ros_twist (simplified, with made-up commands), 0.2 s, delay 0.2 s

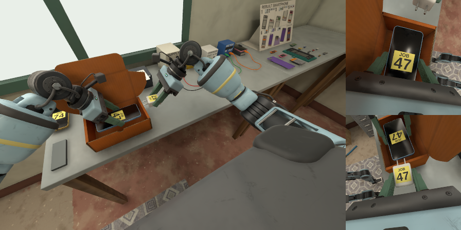R 560 -149 107, 8 67 -74, 99 -12 0, 41. L 576 -2 76, 0 -51 -86, -100 0 0, 74. Base. Camera 203 -37 447, 56 -31 -77, -48 -88 0

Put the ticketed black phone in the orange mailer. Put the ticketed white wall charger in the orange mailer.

right_twist: {linear: {x: 0.000, y: 0.000, z: 0.000}, angular: {x: 0.00, y: 0.00, z: 0.00}}
right_gripper: {position: 0.031}
left_twist: {linear: {x: 0.001, y: 0.000, z: -0.096}, angular: {x: 0.00, y: 0.00, z: 0.00}}
left_gripper: {position: 0.064}
cmd_vel: {linear: {x: 0.000, y: 0.000}, angular: {z: 0.00}}
